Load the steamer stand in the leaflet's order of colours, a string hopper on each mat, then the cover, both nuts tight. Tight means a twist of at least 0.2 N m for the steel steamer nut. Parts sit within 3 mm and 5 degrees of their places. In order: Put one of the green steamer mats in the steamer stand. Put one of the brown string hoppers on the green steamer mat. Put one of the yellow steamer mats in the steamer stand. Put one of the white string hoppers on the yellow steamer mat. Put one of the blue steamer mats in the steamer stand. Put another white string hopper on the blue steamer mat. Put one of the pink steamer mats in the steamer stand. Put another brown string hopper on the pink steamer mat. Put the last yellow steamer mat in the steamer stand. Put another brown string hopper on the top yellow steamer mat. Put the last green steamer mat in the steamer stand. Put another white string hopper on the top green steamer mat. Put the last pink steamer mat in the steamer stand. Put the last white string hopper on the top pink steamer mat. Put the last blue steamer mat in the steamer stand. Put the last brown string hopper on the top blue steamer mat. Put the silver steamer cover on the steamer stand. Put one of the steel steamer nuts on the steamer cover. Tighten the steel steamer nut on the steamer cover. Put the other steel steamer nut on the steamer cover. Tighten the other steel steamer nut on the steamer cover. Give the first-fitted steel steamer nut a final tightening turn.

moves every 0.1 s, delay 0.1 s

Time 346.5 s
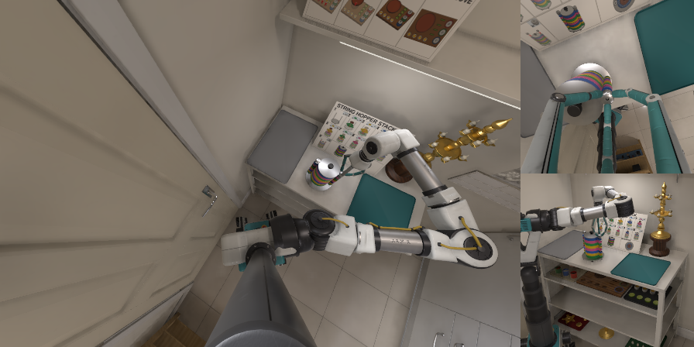C571 R601707321500600500510500401021t500484699i514509699m485509699e637632240

R498498500500525499500t500509497i487493495m512490495
R498498500500522499500e500499500
R498498500500521500500t500508497i487494495
R499498500500521500500m511490495
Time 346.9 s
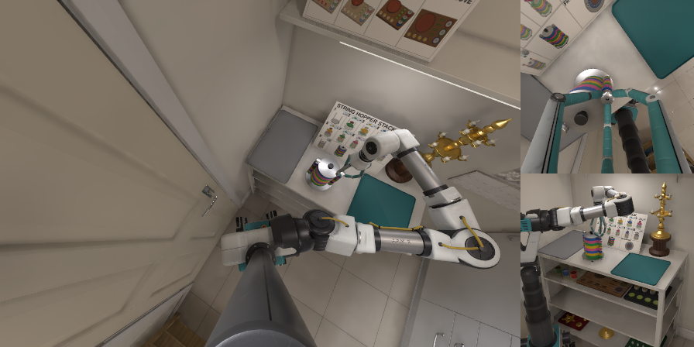C571 R601707321500600500479500402021t500484699i515509699m485509699e637631240

R499498500500521500500t500510497i484493494m513489494
R499497500500521500500t500513496i480490492m517486492
R499497500500521500500t500516495i477489490m520484490
R499498500500521500500t500515495e500500497
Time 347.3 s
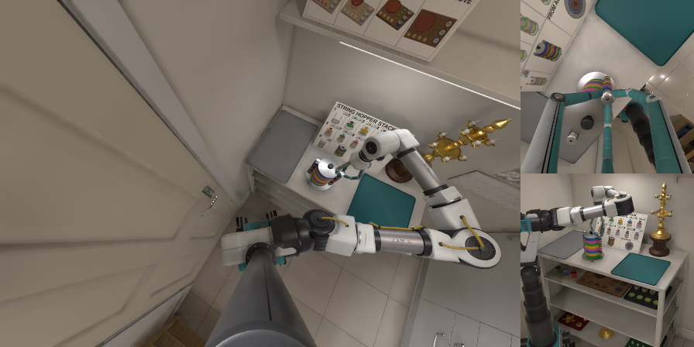C571 R601707321500600500456500410021t500484698i515509699m486510698e637630240

R498498500501521500500m520485491
R498497500501521500500i477490491
R498497500500521500500m519484491
R498497500500521500500
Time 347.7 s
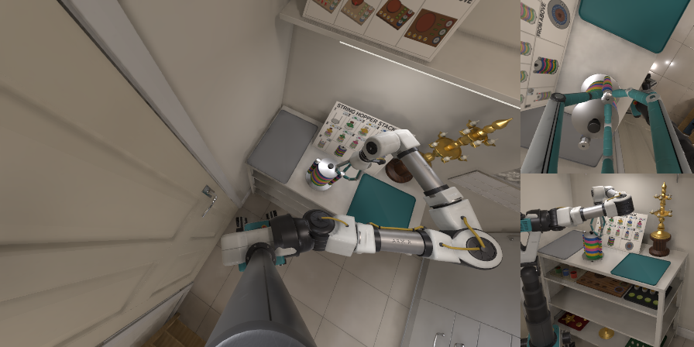C571 R601707321500600500437500423020t500485698i515508699m486510698e636630239

R498497500500521500500
R498497500500521500500
R498498500500521500500t500514496i477491491m518484492
R499497500500521500500
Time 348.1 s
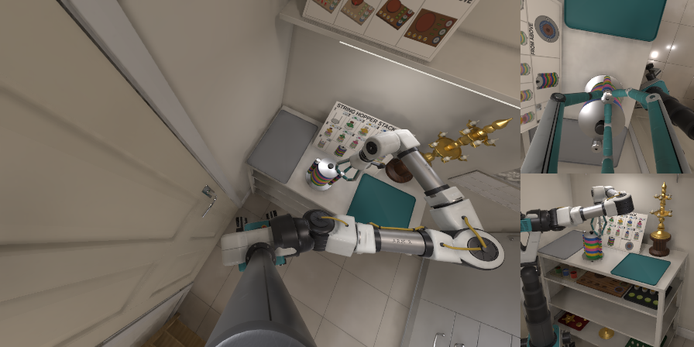C571 R601707321500600500422500437020t500485698i515508699m486510698e636629239

R499497500500521500500
R499497500500521500500t500513496i477493492m516485492e500500499
R498498500500521499500
R498498500500521499500t500512496i479494492m514485493
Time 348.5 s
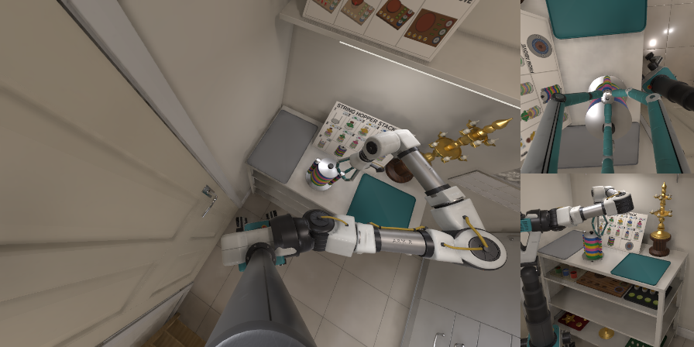C571 R601707321500600500409500460020t500484699i515508699m486510698e636628239

R498498500500521500500t500511496i479495492
R499497500500521500500i479495493
R499497500500521500500
R499498500500520500500t500513496i477494491m515484492
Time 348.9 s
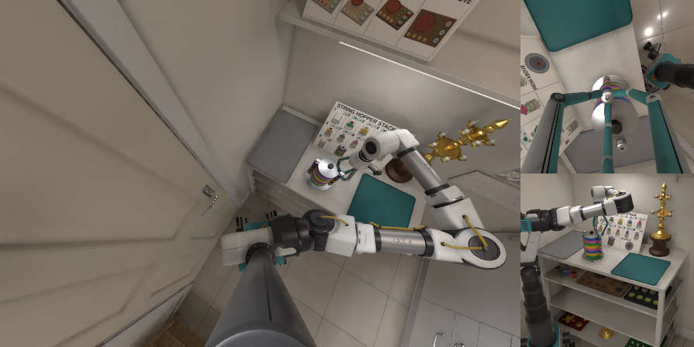C571 R601707321500600500402500482021t500484699i515509699m487510698e636627240

R500498499500517500500i482489492m513484493
R500498499501513500500
R500498499501510500500i483489493m512484493
R500498499500508500500
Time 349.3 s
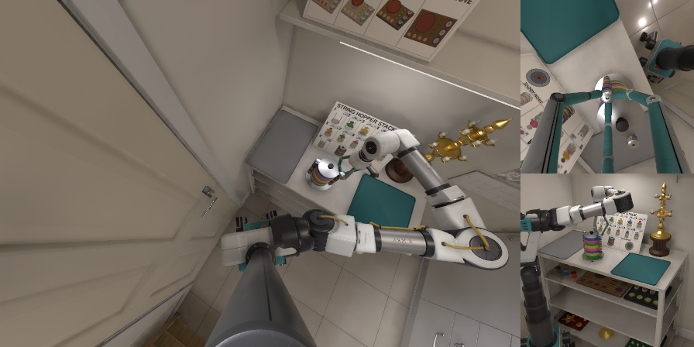C571 R601707321500600500400500501020t500483699i512511699m488509698e636626239

R500498499500507500500
R500498499500507500500i484489493
R500498499500507499500
R500498499500507499500
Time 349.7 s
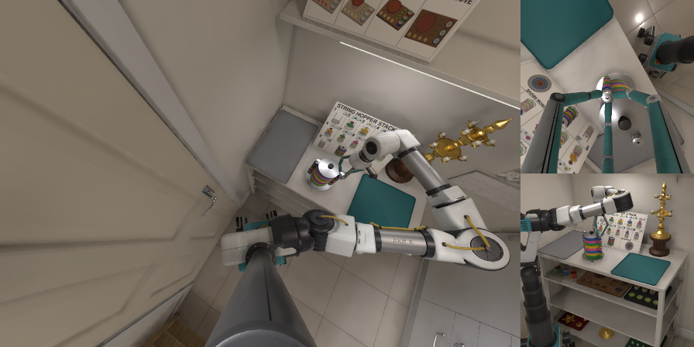C571 R601707321500600500400500510020t500483699i513510699m488509698e636626239

R500498499500507500500
R500498499500507500500t500515496i482488493m511483493
R500498499500507500500
R500498499500508500500e500502499
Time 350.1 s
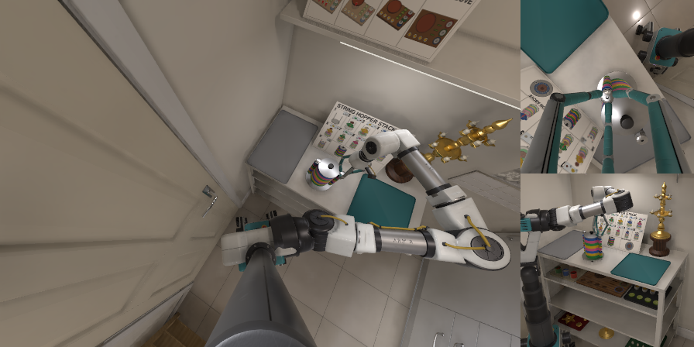C571 R601707321500600500402500517020t500483699i514510699m489510698e636625239

R500498499500512500500t500514496i483489493m510483494
R500498498500515500500t500513496i484491494m508483495
R500498498500515500500t500512496i485491494m507484495
R500498498500512500500t500511496i485492494m506484495
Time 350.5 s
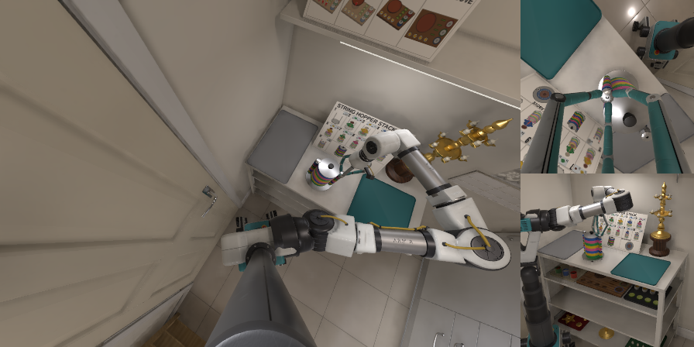C571 R601707321500600500404500529020t500483699i515509699m489509698e636625239

R500498498500509499500i486493494
R500498498500508499500
R500498498500507499500t500515495i483492493m508482494
R500498498500508500500t500517494i480490492m510481493
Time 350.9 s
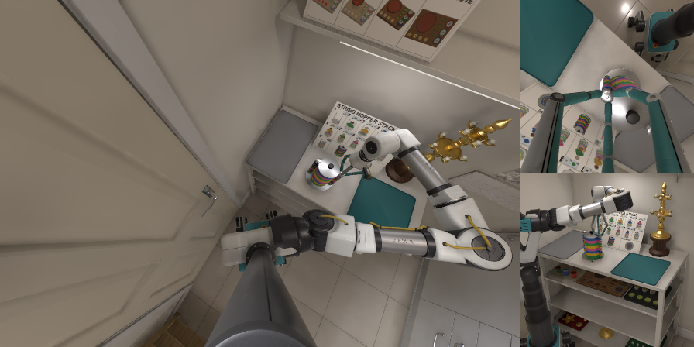C571 R601707321500600500408500540021t500483699i515508699m489509698e635624239

R500498498500512500500i478489491m510480492
R500498498500516500500
R499498498500519500500m510479492
R499498498500520500500i477489491m511478492
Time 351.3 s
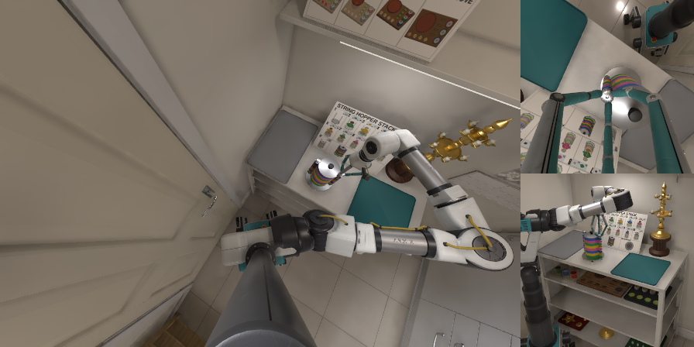C571 R601707321500600500412500548020t500483699i515508699m489509698e635624239

R499498498500517500500t500518494e500500498
R499498498500513500500i476489491m511478492
R499498498500509500500
R499498498500508500500
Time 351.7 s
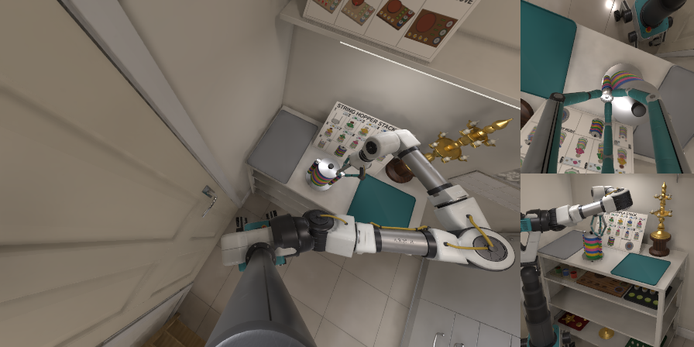C571 R601707321500600500425500566020t500482699i515507699m489509698e635623239

R499498498500508500500i477490491m510477492
R499498498500508500500
R499498498500508500500
R498498498500507500500t500516495i476489490m513497496
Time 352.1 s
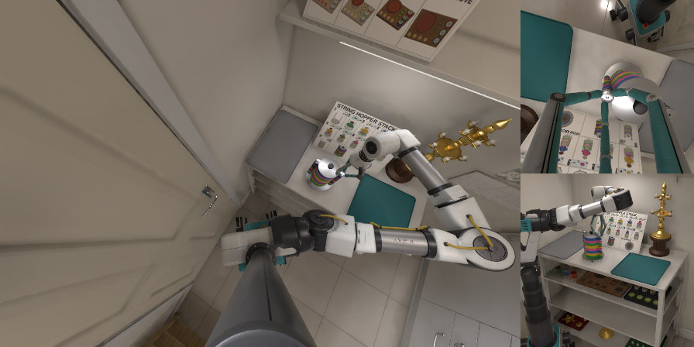C571 R601707321500600500430500572020t500484699i516508699m485496696e634623239

R497498500500507500500t500511496i480487491m509511500
R497498501500507500500t500508498i484489494m506513502
R497498501500507500500t500506499i486490495m504514503
R497498502500507500500t500504499i487491495m503514503
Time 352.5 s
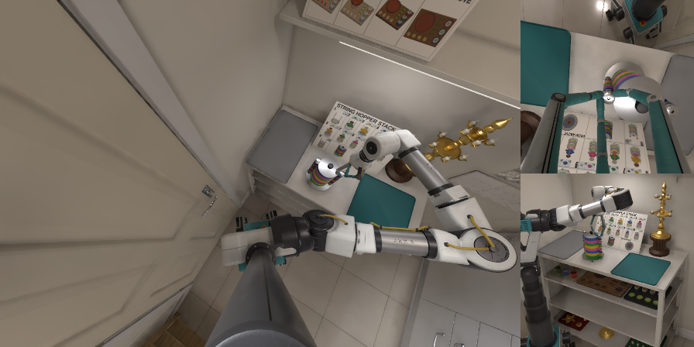C571 R601707321500600500436500576018t500486698i516510699m492489693e634622239

R497499502t500502500i488493496m501514503
Rt500501500i491495497m499515504
Rt501500500i493496498m497516504
Rt500499500i495497498m496517504
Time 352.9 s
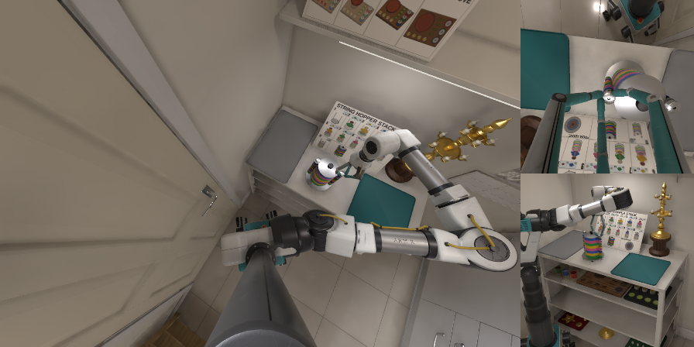C571 R601707321500600499441501581019t500485699i516510700m491491694e634622239

Ri496498498m496517504
Ri497498499m494518505
R499499501500500500500
hold
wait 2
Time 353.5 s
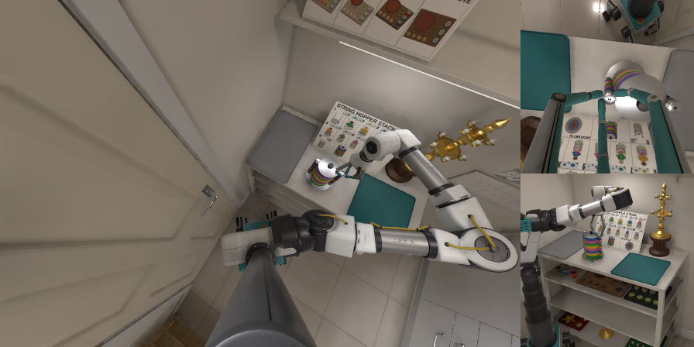C571 R602707320501600499442501581020t500484699i517511700m490493694e634621239

hold
Rm492510505
Rt500498500i498498499m491511505
Rt500495500i501499499m489512504
Rt500494500i502501499m493510502
Ri502502500m499508501
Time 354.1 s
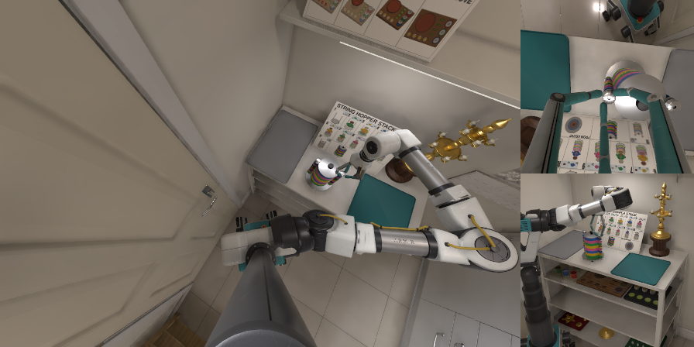C571 R602707320500600499442501581026t500482699i518510699m481504699e634621239

R498499499
hold
hold
hold
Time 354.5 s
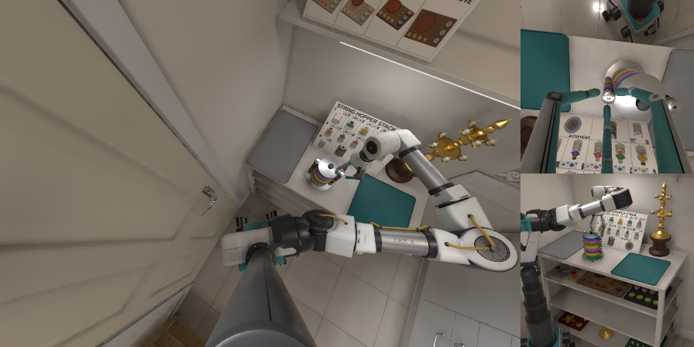C571 R602707320500600499442501581033t500478699i520511699m480511700e634621239

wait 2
R498499500501481500500i499499500m502499500
R497499501501462500500i500499500m501500500
R497499501501447500500i500500501
R498499501500442500500i500501500e504513501
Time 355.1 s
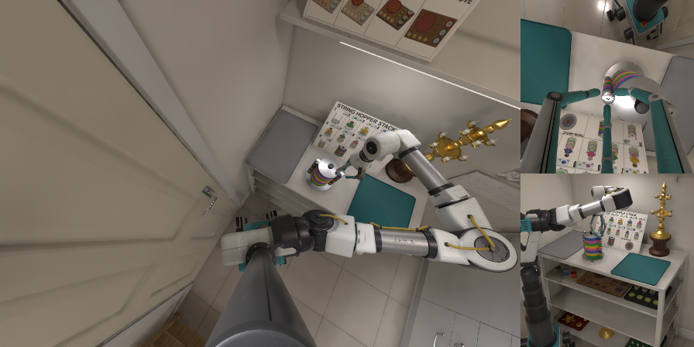C571 R601707321500600500429500571032t500477699i519511699m481511700e634622239

R499499500500440500500
R499499500500439500500
R499498499500439500500
R498498499500439500500e503511500
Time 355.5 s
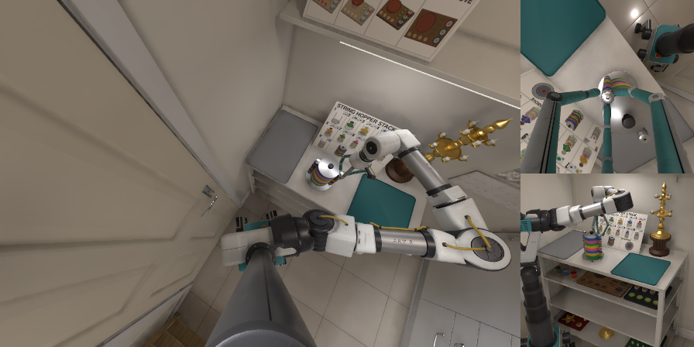C571 R601707321500600500402500521032t500477699i519512699m481511700e635626239

R499499499500439500500
R499499499500442500500
R499499499500458499500
hold
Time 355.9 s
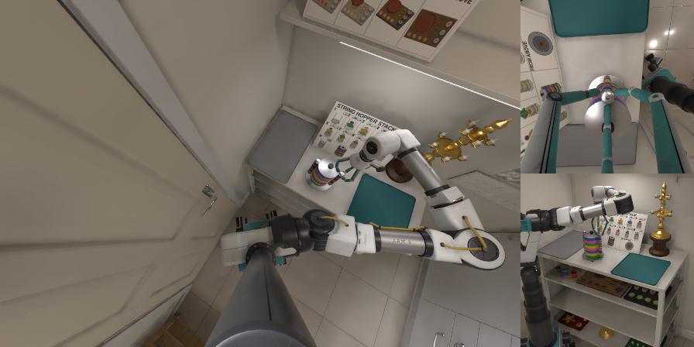C571 R601707321499600500415500447032t500477699i519512699m481511700e636629239

hold
R499499499500497500500t500502500i498498500m503498500
Rt500504500i496497500m505497500
Rt500504500
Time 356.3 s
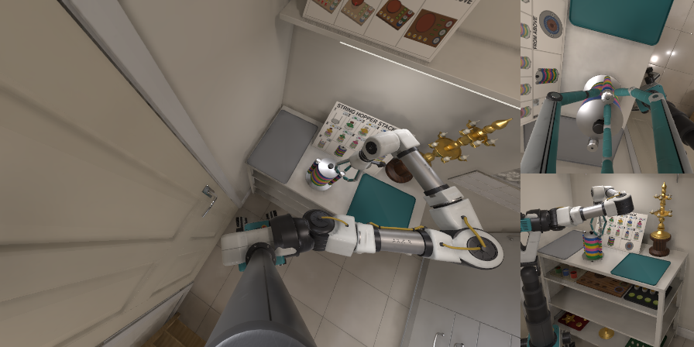C571 R601707321500600500427500431031t500478699i519511699m482511700e636629239

Rt500500501i499500500m501499500
Rt500504499i494496498m508495497
Rt500510496i487492495m515492494
Rt500512495i483490493m518490492
R499498500t500508497i486492495m515492494
Rt500509497i484491494m517491494
Rt500511497i482490493m518490493
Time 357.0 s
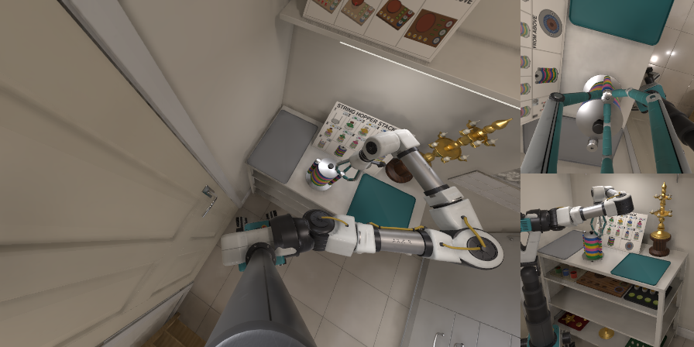C571 R601707321500600500428500431021t500484698i515508699m486508699e636629239

Rm519490493
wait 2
R499498499500503500500t500510497m518490493
R499498499500507500500
R499498499500510500500t500509497i483491493m517491493
R499498499500511500500
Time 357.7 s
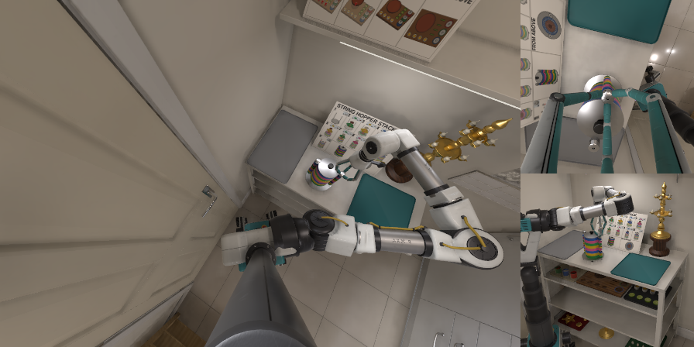C571 R601707321500600500425500434021t500484698i515508699m486509699e636629239

R499498499500511500500t500510497i481492493m518489493
R499498499500511500500t500513495i477490491m520487491
R499498499500511500500t500516494i474489489m523485489
R499498499500511499500i473489489m524483489
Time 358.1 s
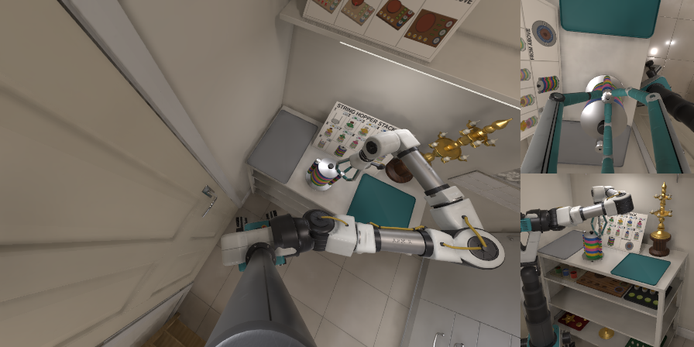C571 R601707321500600500417499444021t500484698i516507699m487510699e636628239

R499498499500511499500t500517494i471490488m524482488
R498498499501511500500m524481488e499500498
R499498499501511500500i471491488m524480488
R499498499501511500500
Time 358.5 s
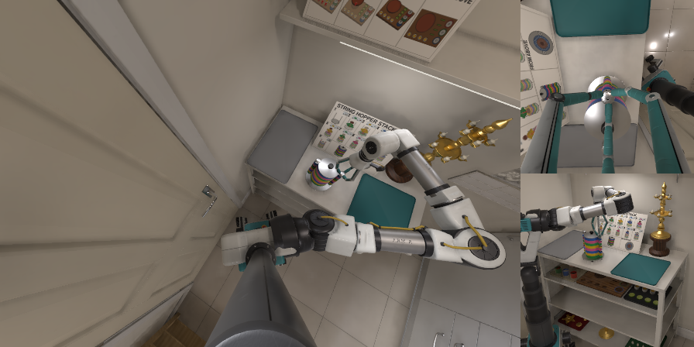C571 R601707321500600500411500454020t500484698i516505698m488511699e636628239

R499498500500514500500i470493488m523479488
R498498500500517500500
R498498500500519500500t500516495i469496488m522477488
R498498500500519500500i468497488m521475488
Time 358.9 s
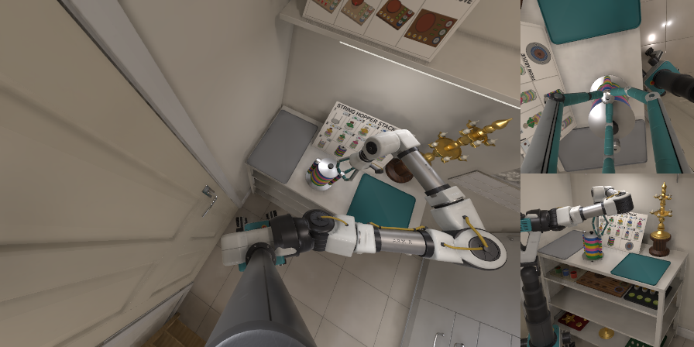C571 R601707321500600500405500469020t500485697i516504698m489512699e636627239

R498498500500516500500i467499488m520474488
R498498500500512500500t500515495i467500488m518473488
R498498500500509500500i467502488m517472488e500501500
R498498500500508500500t501514495i467503488m516471488
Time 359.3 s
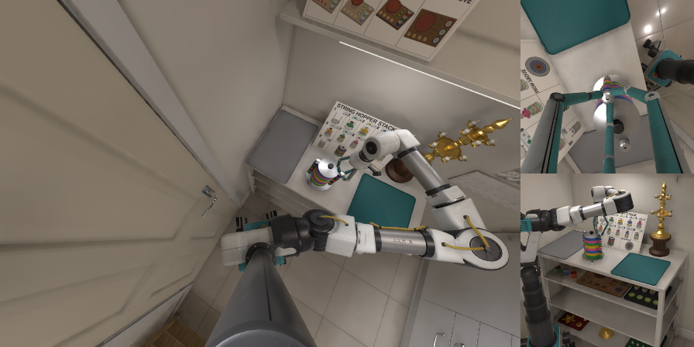C571 R601707321500600500401500485019t500485697i516503698m489513699e635626239

R498498500500508500500t501514495i467504489
R498497500500508500500t501514495m516470488
R498497500500508500500t501515495i466504488m516469487
R498498500500507500500t501515495m516468487
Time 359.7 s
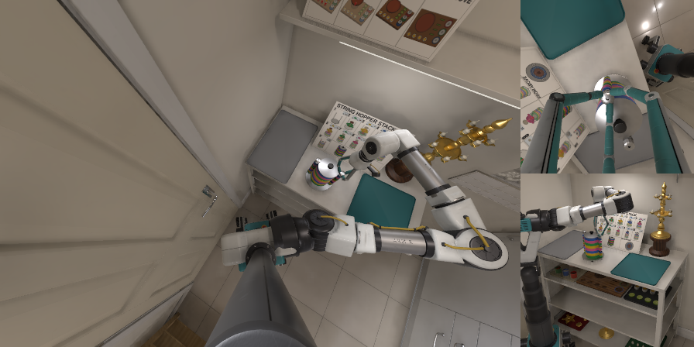C571 R601707321500600500400500493019t500485697i516503698m489512699e635627239

R498498501500507500500
R499499500500498500500
hold
hold
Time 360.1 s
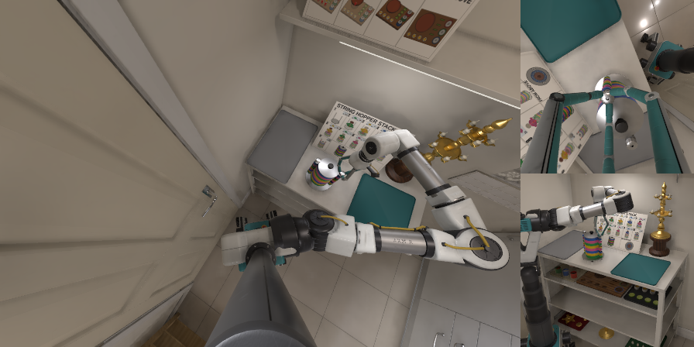C571 R601707321500600500400500496019t500485697i515503698m488512699e635626239

hold
hold
Rt501508498i486498496m511488495
Rt500499500i500499500m501500500
Ri501501500m499500500
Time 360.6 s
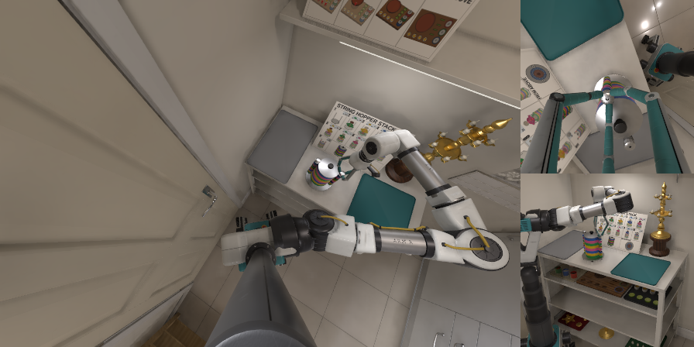C571 R601707321500600500400500493020t500485698i515503698m488512699e635626239

Rt500498500i500502500m497499500
R498499499t500498500i500502500m497500500
hold
Rt500500499i500502500
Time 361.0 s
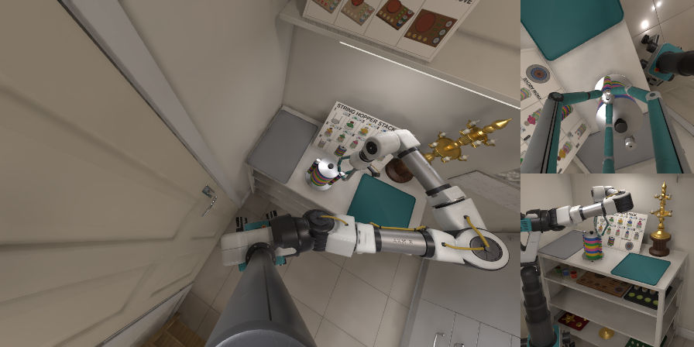C571 R601707321500600500400500494026t500482698i518504699m485513699e635626239

Rt500501500i500502499
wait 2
R499491499i499500500e499507497
R498482499t500499500i501500500m498501500e498505497
R496475501500498500500e499505500
